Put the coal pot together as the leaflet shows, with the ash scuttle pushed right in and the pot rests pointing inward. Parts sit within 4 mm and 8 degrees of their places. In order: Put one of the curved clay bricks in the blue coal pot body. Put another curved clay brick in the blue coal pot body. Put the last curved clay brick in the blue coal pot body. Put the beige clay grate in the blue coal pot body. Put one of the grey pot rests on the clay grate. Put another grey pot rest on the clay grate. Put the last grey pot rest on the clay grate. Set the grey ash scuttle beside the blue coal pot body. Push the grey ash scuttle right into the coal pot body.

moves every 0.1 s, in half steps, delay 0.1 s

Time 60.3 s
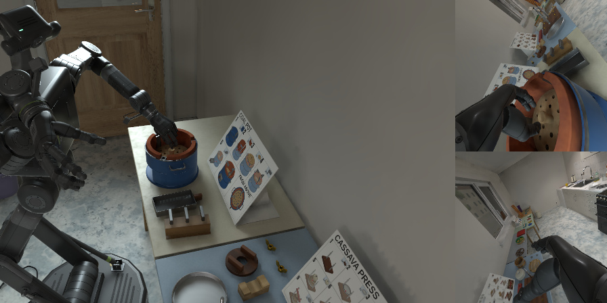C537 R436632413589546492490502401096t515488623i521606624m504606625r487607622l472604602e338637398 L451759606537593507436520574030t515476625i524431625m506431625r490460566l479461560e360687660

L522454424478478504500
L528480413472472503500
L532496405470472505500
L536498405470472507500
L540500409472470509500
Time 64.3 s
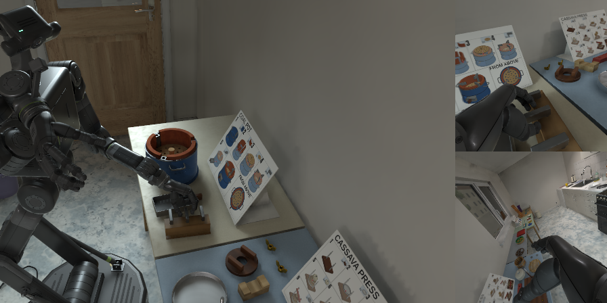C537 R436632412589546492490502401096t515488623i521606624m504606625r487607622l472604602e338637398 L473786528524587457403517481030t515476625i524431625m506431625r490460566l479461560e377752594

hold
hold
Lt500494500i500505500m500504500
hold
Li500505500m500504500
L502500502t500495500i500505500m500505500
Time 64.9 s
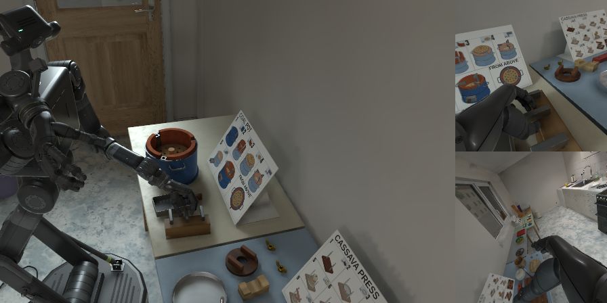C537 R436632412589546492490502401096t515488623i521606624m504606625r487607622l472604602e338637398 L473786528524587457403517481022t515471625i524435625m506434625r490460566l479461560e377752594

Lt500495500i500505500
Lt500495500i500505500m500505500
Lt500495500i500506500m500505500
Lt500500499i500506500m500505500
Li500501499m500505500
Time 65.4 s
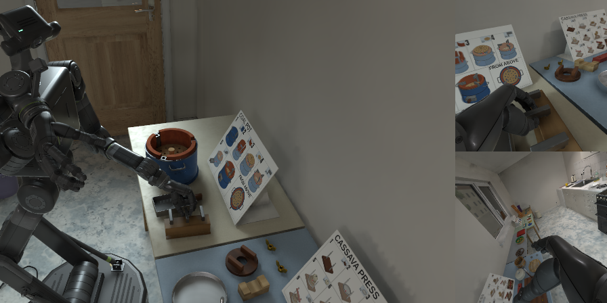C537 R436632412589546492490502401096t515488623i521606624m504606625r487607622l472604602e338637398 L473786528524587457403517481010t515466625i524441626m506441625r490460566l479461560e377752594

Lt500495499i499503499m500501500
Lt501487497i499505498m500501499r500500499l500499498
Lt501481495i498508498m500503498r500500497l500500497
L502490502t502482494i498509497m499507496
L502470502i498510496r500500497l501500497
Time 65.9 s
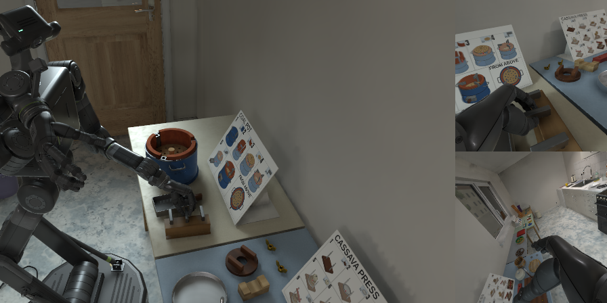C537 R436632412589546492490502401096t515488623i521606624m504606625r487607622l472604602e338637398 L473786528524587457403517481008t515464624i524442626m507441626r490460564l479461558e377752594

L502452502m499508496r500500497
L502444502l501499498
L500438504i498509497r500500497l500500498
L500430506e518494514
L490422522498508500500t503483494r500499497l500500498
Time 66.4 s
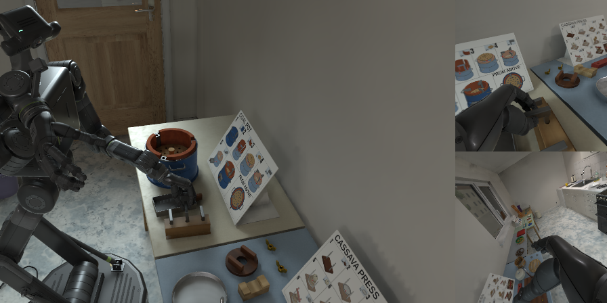C537 R436632412589546492490502401096t515488623i521606624m504606625r487607622l472604602e338637398 L473775528524587457403517481007t514464625i524443626m506442625r490460560l479460554e379751596

L477414545498518502500
L462412567498526504500
L456408575496530504500r499499498l500499499
L454408577496530504500
L456410575496528506500
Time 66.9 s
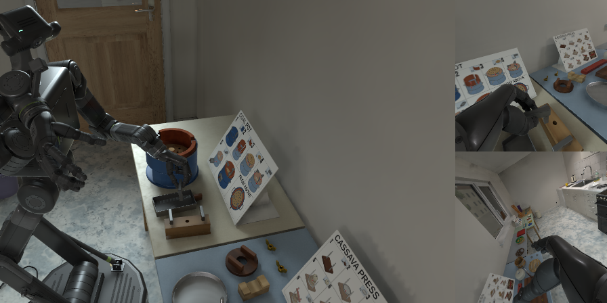C537 R436632412589546492490502401096t515488623i521606624m504606625r487607622l472604602e338637398 L465754540515587452401516497007t514464625i524443626m506442625r490459557l479460552e382742619

L458414583498524504500r500498499l500499499
L460424593498518504500
L462442607498512502500
L465462615498508502500
L471484617500508502500
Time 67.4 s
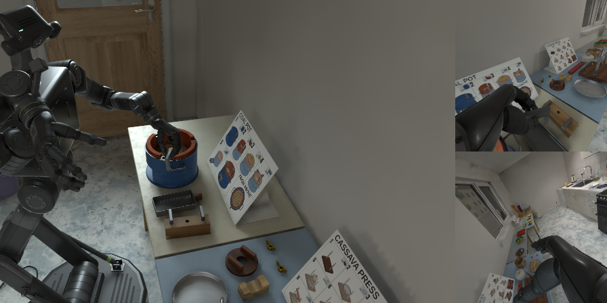C537 R436632412589546492490502401096t515488623i521606624m504606625r487607622l472604602e338638398 L454737562506586450402514512007t514464625i524443626m506442625r490457556l478459551e373720646

L478502612500510504500
L484516604498512504500
L490528588498510502500
L494538572500508500500
L497544546e488472506
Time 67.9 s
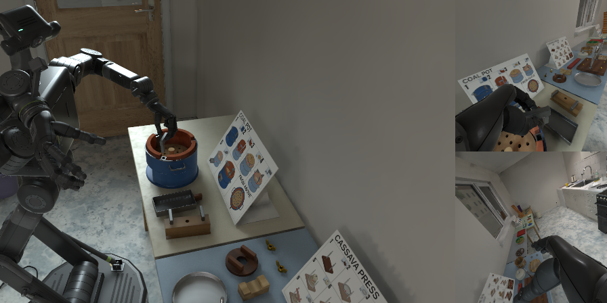C537 R436632413589546492490502401096t515488623i521606624m504606625r487607622l472604602e338638398 L449739586501586449403512520007t514464625i524443626m506442625r490457556l478459551e360691659

L500542522500504502500
L502526504
L502510500500500500500
hold
hold
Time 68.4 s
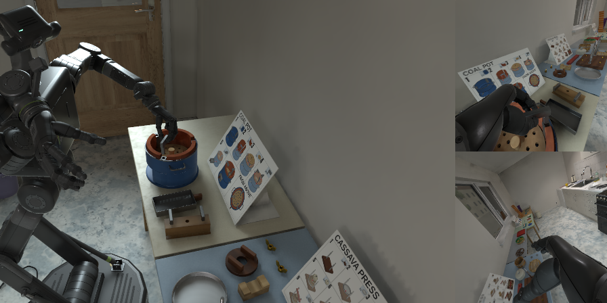C537 R436632413589546492490502401096t515488623i521606624m504606625r487607622l472604602e338638398 L448746591499586449403512522007t514464625i524443626m506442625r490457556l478459551e360690660

hold
hold
hold
L504498498
hold
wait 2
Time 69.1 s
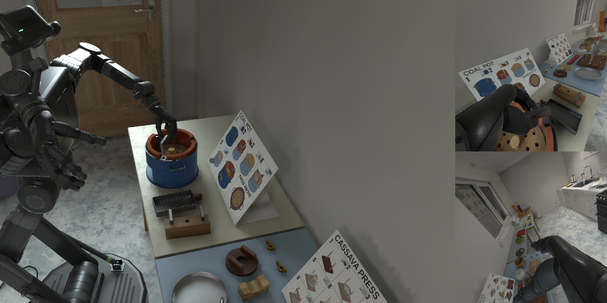C537 R436632413589546492490502401096t515488623i521606624m504606625r487607622l472604602e338638398 L448746590500586449403512521007t514464625i524443626m506442625r490457556l478459551e360690660

L502514500494502502500
L504526500490504502500
L504528500490504502500
L504520500
L502516500
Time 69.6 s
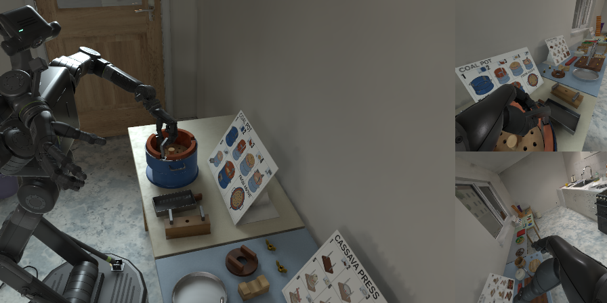C537 R436632413589546492490502401096t515488623i521606624m504606625r487607622l472604602e338638398 L448750590498583445403513523007t514464625i524443626m506442625r490457556l478459551e359697658

L502516498
L502524498
L502534500
L502538500
L502534500
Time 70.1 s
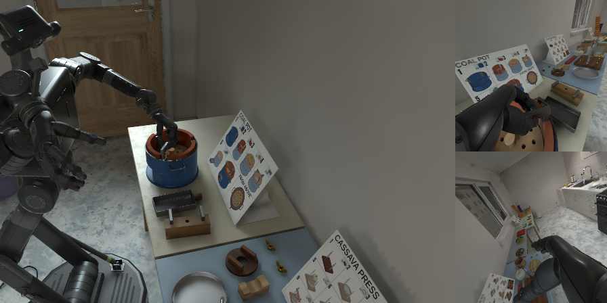C537 R436632413589546492490502401096t515488623i521606624m504606625r487607622l472604602e338638398 L448756590498583444403512523007t514464625i524443626m506442625r490457556l478459551e359702656

L500522498
hold
L502500500
hold
hold
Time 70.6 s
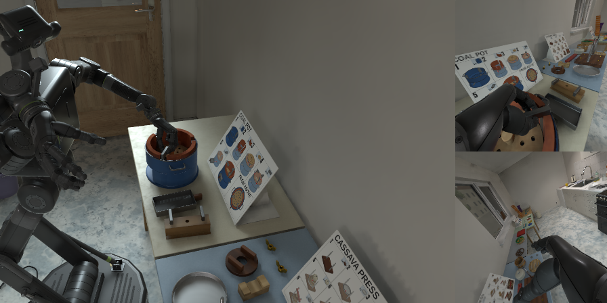C537 R436632413589546492490502401096t515488623i521606624m504606625r487607622l472604602e338638398 L448760590498583444403513523007t515464625i524442626m506442625r490457556l478459551e358705655

Lt502491498i499505499m500503499
Lt499500500i500501500m500501500
Lt500501500i500499500m500499500
Lt500501500i500498500m500498500
Lt500501500i500497500m500497500
Lt500502500i500497500m500497500
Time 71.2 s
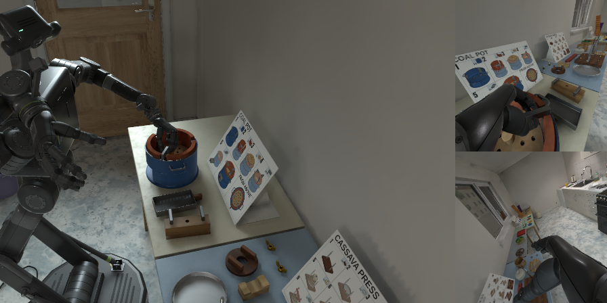C537 R436632413589546492490502401096t515488623i521606624m504606625r487607622l472604602e338638398 L448760590498583444403513523012t514467625i524440626m506440625r490457556l478459551e358705655

Lt500504500i500497500m500497500
Lt500503499i500497499m500499500r500501502l500501501
Lm500499500r500501504l500501503
Lr500503505
Lt501500500r500501506l501502506
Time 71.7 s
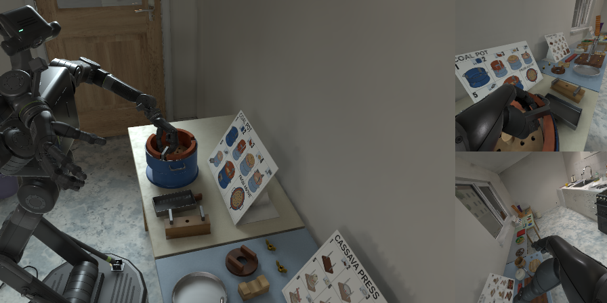C537 R436632413589546492490502401096t515488623i521606624m504606625r487607622l472604602e338638398 L448760590498583444403513523018t514470624i524436625m506437625r490459560l478460553e358705655

Li500501500r500500504l501500504
Lr500499504l500500503
Lr500500502l500500502
hold
L502496500t500503500i500497500m500496500r500501501
L502478504t500506500i500494500m500493500l501500501
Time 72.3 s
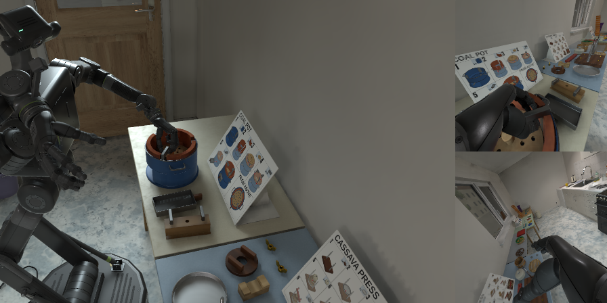C537 R436632413589546492490502401096t515488623i521606624m504606625r487607622l472604602e338638398 L448760590498583444403513523019t515470624i524437625m506437625r490459565l478461559e358705655

L506456506
L516436510506496500500
L528428511514490500500
L544438509524484501500
L556456503530478501500
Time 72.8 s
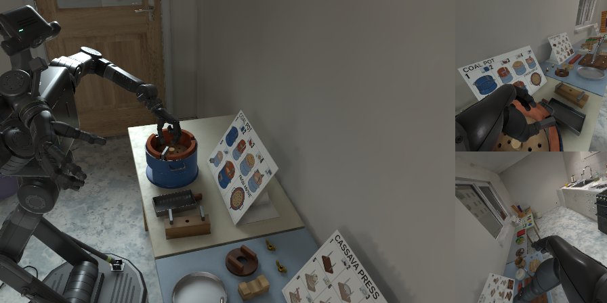C537 R436632413589546492490502401096t515488623i521606624m504606625r487607622l472604602e338637398 L453747593500587451402511518030t515476624i524431625m506430625r490460566l479461559e363693659

L566484481528476501500
L571506454524478501500
L570528424518484498500
L566538407514488498500
L562548399512490498500
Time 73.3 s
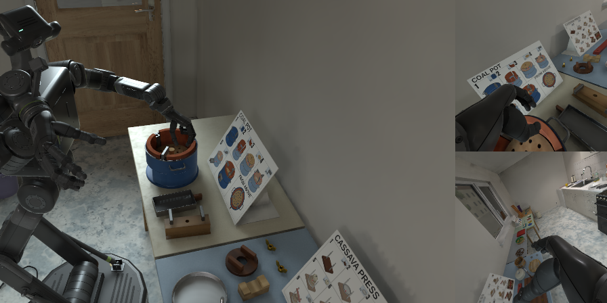C537 R436632413589546491490502401096t515488623i521606624m504606625r487607622l472604602e338637398 L469749582506595469400508505030t515476624i524431625m506430625r490460566l479461559e380719645

L560548399512492498500
L560548399512492498500
L558548397514490498500
L550546393516486496500
L540544391518484494500
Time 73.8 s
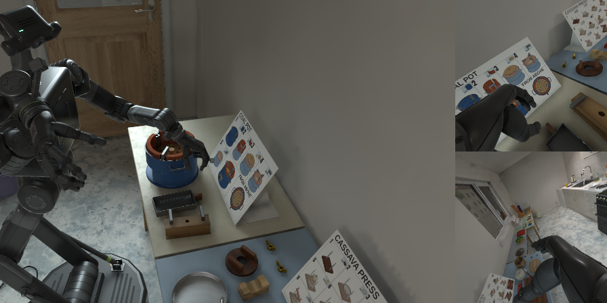C537 R436632412589546491490502401096t515488623i521606624m504606625r487607622l472604602e338638398 L483760558510598480400509497030t515476624i524431625m506430625r490460566l479461559e398735619

L529542383522480492500
L519540382524478493500
L510540396524478493500e531514379
L506546418520482494500
L503548454512490496500
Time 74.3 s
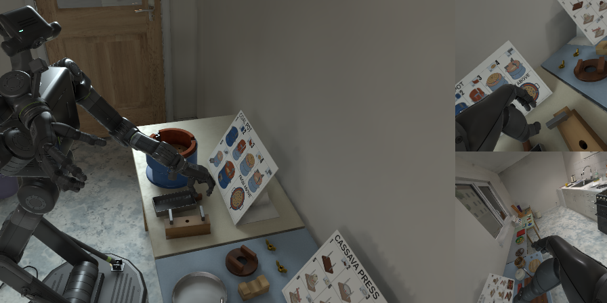C537 R436632412589546492490502401096t515488623i521606624m504606625r487607622l472604602e338637398 L489770532516599501403516483030t515476624i524431625m506430625r490460566l479461559e407741589

L500544480504496498500
L500530500
L500512502500500500500
hold
hold
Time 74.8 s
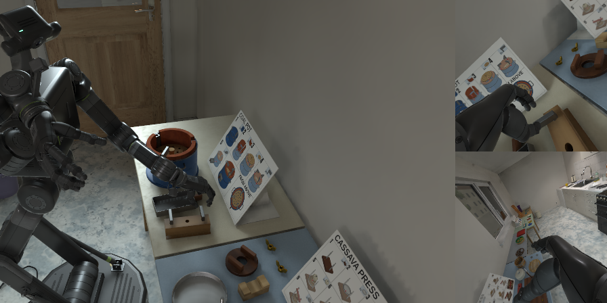C537 R436632412589546492490502401096t515488623i521606624m504606625r487607622l472604602e338637398 L489776530517598503403517481030t515476624i524431625m506430625r490460566l479461559e407742585

hold
hold
hold
L500500504
hold
hold
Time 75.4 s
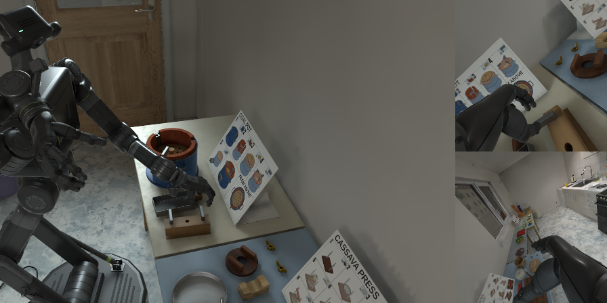C537 R436632412589546492490502401096t515488623i521606624m504606625r487607622l472604602e338637398 L489776530517598503403517482030t515476624i524431625m506430625r490460566l479461559e407742586

hold
L498512504500498500500
L498524504
L498534504
L500534502
L500534502
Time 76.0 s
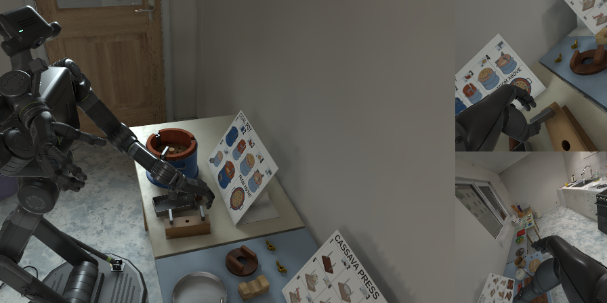C537 R436632412589546492490502401096t515488623i521606624m504606625r487607622l472604602e338637398 L488782530517598504403517481030t515476624i524431625m506430625r490460566l479461559e405743585

L500528502
L500516502
L502506502
hold
hold
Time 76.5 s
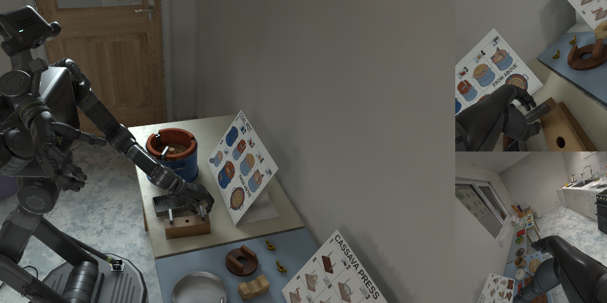C537 R436632412589546492490502401096t515488623i521606624m504606625r487607622l472604602e338637398 L488786530517598503403517481030t515476624i524431625m506430625r490460566l479461559e404743585

hold
Le514490510
L500498500e533476525
Le549464533
Le553458533
Le553456529
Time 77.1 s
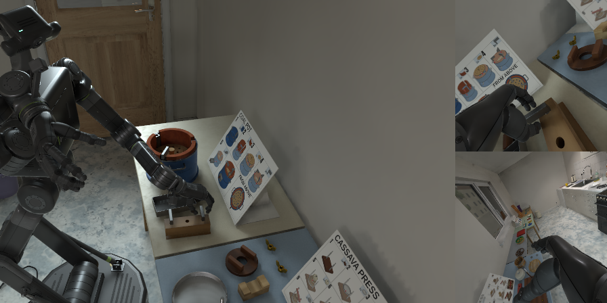C537 R436632412589546492490502401096t515488623i521606624m504606625r487607622l472604602e338637398 L488786530517598504404518481030t515476624i524431625m506430625r490460566l479461559e412738590

Le553452525
Le552450519
Le550446513
Le550444509
Le548442505
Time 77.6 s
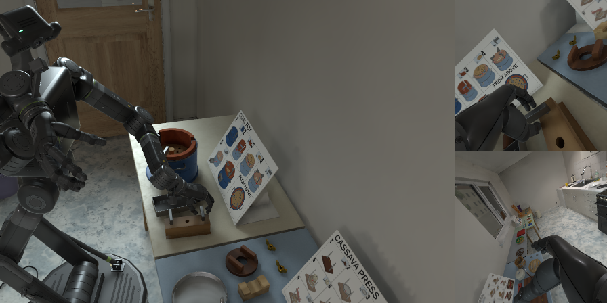C537 R436632412589546492490502401096t515488623i521606624m504606625r487607622l472604602e338637398 L488786530517598504404518481030t515476624i524431625m506430625r490460566l479461559e424725595

Le538454501
hold
hold
hold
hold
L500500502t500498500i500501500
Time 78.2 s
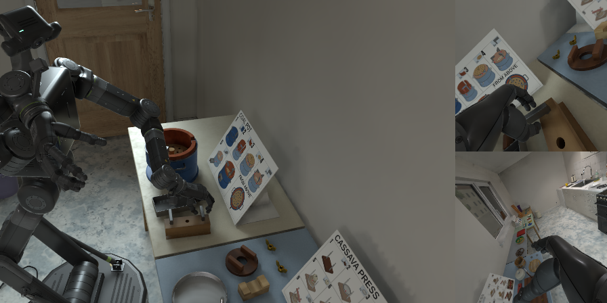C537 R436632412589546492490502401096t515488623i521606624m504606625r487607622l472604602e338637398 L488786530517598504403517481030t515476624i524431625m506430625r490460566l479461559e429720595

Lt500494500i500504500m500504500
hold
Lt500495500i500505500m500504500
Lt500496500i500505500m500504500
Lt500497500i500505500m501504500
Lt500496500i500505500m501504500
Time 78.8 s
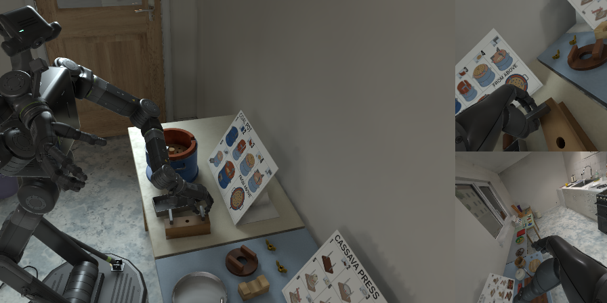C537 R436632412589546492490502401096t515488623i521606624m504606625r487607622l472604602e338637398 L488786530517598504403517481016t515468624i524438625m506437625r490460566l479461559e428720595

Lt500496500i500505500m500504500
Lt500496500i500505500m500504500
Lt500501500i500501500m500505500
Lm500505500
Lt500497499i499503499m500500499
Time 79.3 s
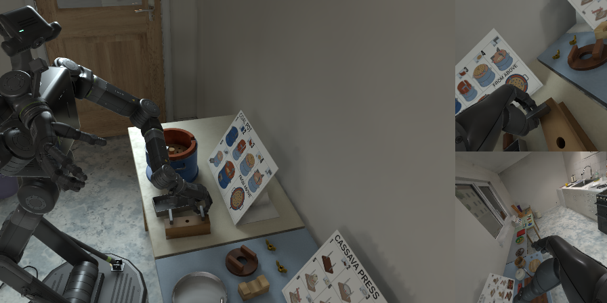C537 R436632412589546492490502401096t515488623i521606624m504606625r487607622l472604602e338637398 L488786530517598504403517481011t515467625i524442626m507442626r490460566l479461559e428720595

Lt501489497i499506498m500501498r500500499l500500499
Lt501483495i499508498m499503498r500500497l500500497
Lt501482494i498509497m499506497
L500486502m499507497r500500497
L500466502t502485495r500500497l501499498
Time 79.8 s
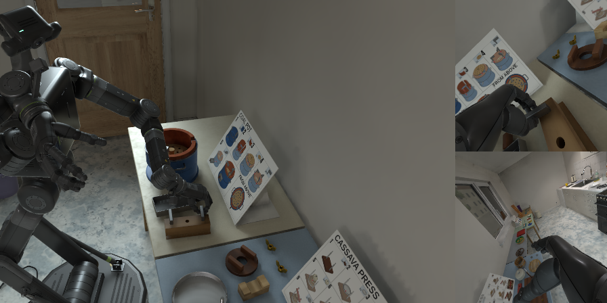C537 R436632412589546492490502401096t515488623i521606624m504606625r487607622l472604602e338637398 L488785530517599504403517481008t515464624i524443626m506441625r490460563l479461557e429720595

L502448502l501499498
L500442502r500500497l501499498e514474512
L500436504500502500500r500500497l500500498e516470514
L498432506500504500500e514468520
L490434512500516500500m500506498r500499498l500500498e507468538
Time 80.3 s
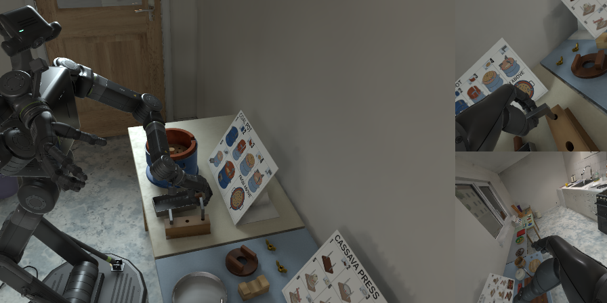C537 R436632412588546492490502401096t515488623i521606624m504606625r487607622l472604602e338637398 L488772531517598503403518482008t515465624i523443626m506442624r490460559l479460553e431714599

L478444520500530502500e501464560
L469452527500540502500e492462576
L467454529500544502500r499499499l500499499e488460580
L469454527500544502500e484458576
L469454527500544502500e480456574
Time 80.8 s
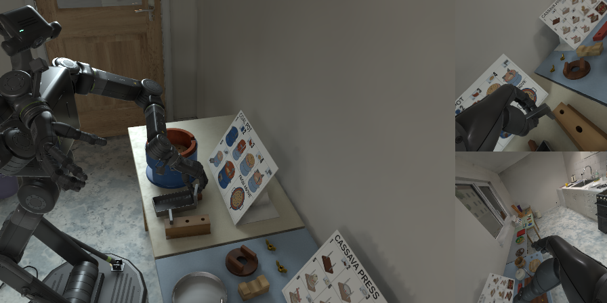C537 R436632412589546492490502401096t515488623i521606624m504606625r487607622l472604602e338638398 L481760536516599499402517512008t515465624i523443626m506442625r490459557l478459552e429705616

L469454527498542502500r500499499l500499499e476452571
L469456529498544502500
L469456529500544502500
L469456529500544502500
L469454527500542502500
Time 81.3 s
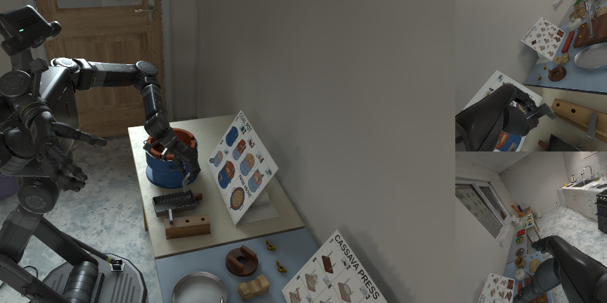C537 R436632412589546492490502401096t515488623i521606624m504606625r487607622l472604602e338638398 L473749542514599493413515546008t515465624i523443626m506442625r490458556l478458551e423693632

L469454529500544502500
L469454529500544502500
L469456529500544502500
L469456527500544504500e471434537
L471456527500544504500
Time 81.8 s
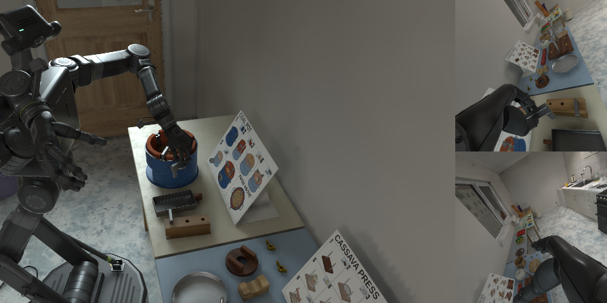C537 R436632412589546492490502401096t515488623i521606624m504606625r487607622l472604602e338638398 L465739548509599489435514574008t515465624i523443626m506442625r490458556l478458551e415680643

L471454527500544502500
L471456527500542502500
L471456527500542502500
L471456529500544504500
L473454535500546504500
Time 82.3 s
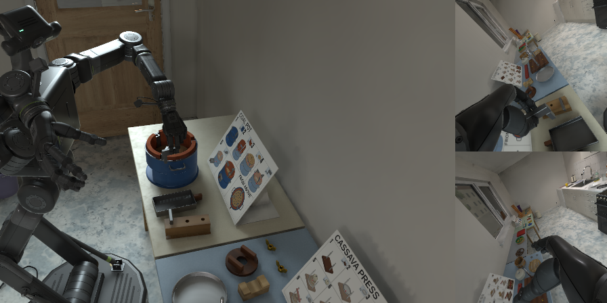C537 R436632412589546492490502401096t515488623i521606624m504606625r487607622l472604602e338638398 L458728554504599487465514593008t515465624i523443626m506442625r490458556l478458551e408671648

L477452541500544504500
L487450560500542502500
L500450578500538502500
L512460600502534504500
L517474614502530504500e478494514
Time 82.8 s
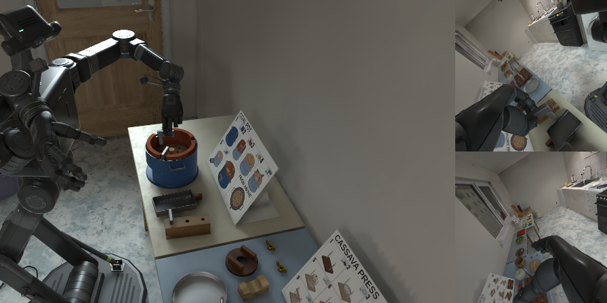C537 R436632412589546492490502401096t515488623i521606624m504606625r487607622l472604602e338638398 L455717570499599486497514599008t515465624i523443626m506442625r490458556l478458551e402672652

L505500614502532504500
L490522606502536502500
L474542595504542502500
L468548585504544502500
L464552581504546502500
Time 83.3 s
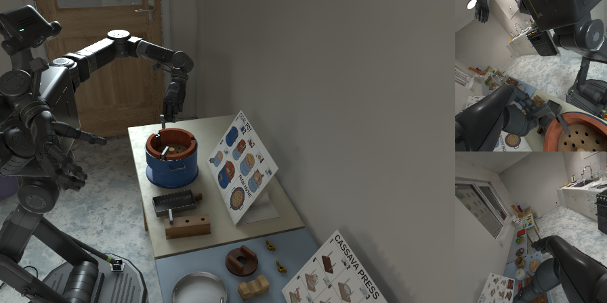C537 R436632413589546492490502401096t515488623i521606624m504606625r487607622l472604602e338638398 L452722594495599488526513596008t515465624i523443626m506442625r490458556l478458551e396673655

L462554579504546502500
L462552577504544502500
L462552577504544502500
L464554569502540502500e496506502
L471560561502534502500
